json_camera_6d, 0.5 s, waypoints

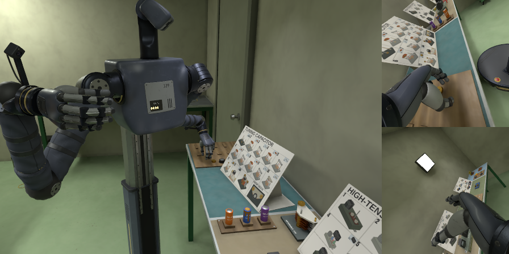R -176 -59 526, 94 -7 32, 33 31 -89, 96, tips 15 -12 123, 21 106 124, 4 106 125, -13 107 122, -28 104 102. L 89 178 1580, 0 95 31, -47 -28 84, 42, tips 15 -18 124, 24 -75 125, 6 -75 125, -10 -40 65, -21 -39 60. Base. Camera 711, 0 -95 -32
{"right": {"position": [-0.176, -0.059, 0.526], "rotation": [0.037, -0.948, -0.316, 0.329, 0.311, -0.892], "gripper": 0.096, "thumb": [0.015, -0.012, 0.123], "index": [0.021, 0.106, 0.124], "middle": [0.004, 0.106, 0.125], "ring": [-0.013, 0.107, 0.122], "little": [-0.028, 0.104, 0.102]}, "left": {"position": [0.089, 0.178, 1.580], "rotation": [-0.885, 0.145, -0.442, -0.465, -0.278, 0.840], "gripper": 0.042, "thumb": [0.015, -0.018, 0.124], "index": [0.024, -0.075, 0.125], "middle": [0.006, -0.075, 0.125], "ring": [-0.010, -0.040, 0.065], "little": [-0.021, -0.039, 0.060]}, "base": [0.000, 0.000, 0.000]}

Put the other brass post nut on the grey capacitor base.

{"right": {"position": [-0.175, -0.059, 0.526], "rotation": [0.038, -0.948, -0.316, 0.329, 0.311, -0.892], "gripper": 0.096, "thumb": [0.015, -0.012, 0.123], "index": [0.021, 0.106, 0.124], "middle": [0.004, 0.106, 0.125], "ring": [-0.013, 0.107, 0.122], "little": [-0.028, 0.104, 0.102]}, "left": {"position": [0.143, 0.178, 1.577], "rotation": [-0.885, 0.146, -0.442, -0.465, -0.279, 0.840], "gripper": 0.042, "thumb": [0.015, -0.018, 0.124], "index": [0.024, -0.075, 0.125], "middle": [0.006, -0.075, 0.125], "ring": [-0.010, -0.040, 0.066], "little": [-0.021, -0.039, 0.059]}, "base": [0.000, 0.000, 0.000]}
